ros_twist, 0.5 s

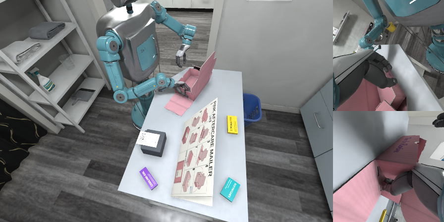R 495 -92 20, 77 -16 -61, 13 99 -10, 0, tips 14 38 124, 20 50 125, 2 48 124. L 361 92 112, 17 -4 -98, 22 98 0, 32, tips 15 -23 124, 21 -70 126, 4 -70 126. Base. Camera 786 -758 833, -35 48 -81, 86 50 -8

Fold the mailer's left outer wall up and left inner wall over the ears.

right_twist: {linear: {x: 0.000, y: 0.000, z: 0.000}, angular: {x: 0.00, y: 0.00, z: 0.00}}
right_gripper: {position: 0.000}
right_thumb: {thumb_x: 0.000, thumb_y: 0.000, thumb_z: 0.000}
right_index: {index_x: 0.000, index_y: 0.000, index_z: 0.000}
right_middle: {middle_x: 0.000, middle_y: 0.000, middle_z: 0.000}
left_twist: {linear: {x: 0.114, y: 0.074, z: 0.051}, angular: {x: -0.35, y: -0.22, z: 0.00}}
left_gripper: {position: 0.051}
left_thumb: {thumb_x: -0.001, thumb_y: 0.021, thumb_z: 0.000}
left_index: {index_x: 0.000, index_y: -0.019, index_z: 0.000}
left_middle: {middle_x: -0.001, middle_y: -0.019, middle_z: 0.001}
cmd_vel: {linear: {x: 0.000, y: 0.000}, angular: {z: 0.000}}
